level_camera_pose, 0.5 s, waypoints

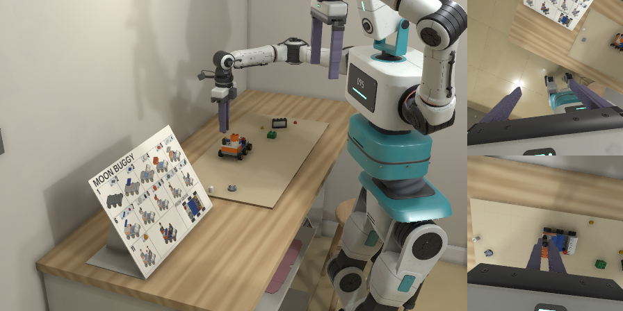R -34 790 1952, 0 100 0, 37 0 93, 15. L 229 393 1387, 0 100 0, -19 0 98, 128. Base. Camera 923, 0 42 91, 100 0 0
R491698738500600500537500593015 L557598597500600500481500598128 B500500500

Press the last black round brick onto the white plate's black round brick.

R491700737500600500537500593010
